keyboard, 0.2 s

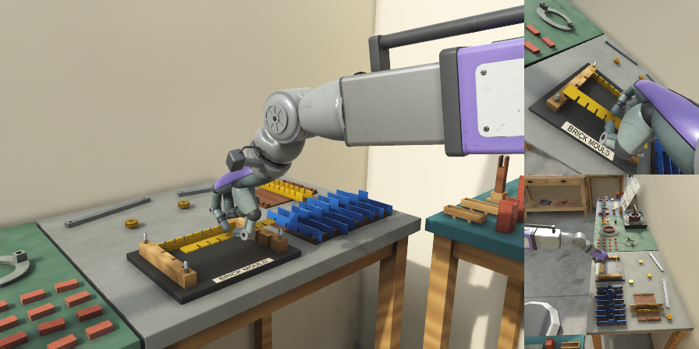R -49 285 653, -3 100 -4, -65 0 76, 0, tips 17 33 105, 19 61 105, 7 32 73, -8 29 66, -17 31 58. Base. Camera 337, 0 27 96, 100 1 0

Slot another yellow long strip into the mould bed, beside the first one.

> f1
